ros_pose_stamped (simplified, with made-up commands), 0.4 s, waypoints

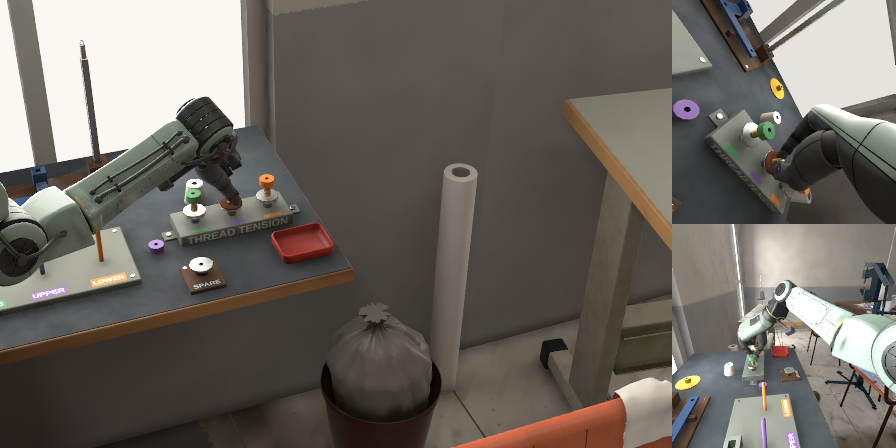R 575 -305 846, 23 -36 -91, 85 53 1, 0, tips 19 41 148, 22 68 150, 8 53 81, -13 49 72. Camera -969 -651 1916, 81 9 -58, 12 -99 1
pose: {position: {x: 0.5754, y: -0.3045, z: 0.8459}, orientation: {x: 0.475, y: 0.853, z: -0.103, w: 0.190}}
gripper: {position: 0.0003}
thumb: {thumb_x: 0.0195, thumb_y: 0.0410, thumb_z: 0.1484}
index: {index_x: 0.0219, index_y: 0.0678, index_z: 0.1503}
middle: {middle_x: 0.0078, middle_y: 0.0529, middle_z: 0.0812}
ring: {ring_x: -0.0134, ring_y: 0.0494, ring_z: 0.0723}

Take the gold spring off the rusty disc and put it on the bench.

pose: {position: {x: 0.5754, y: -0.3045, z: 0.8709}, orientation: {x: 0.476, y: 0.853, z: -0.103, w: 0.190}}
gripper: {position: 0.0000}
thumb: {thumb_x: 0.0205, thumb_y: 0.0462, thumb_z: 0.1475}
index: {index_x: 0.0229, index_y: 0.0625, index_z: 0.1482}
middle: {middle_x: 0.0077, middle_y: 0.0529, middle_z: 0.0807}
ring: {ring_x: -0.0134, ring_y: 0.0494, ring_z: 0.0722}
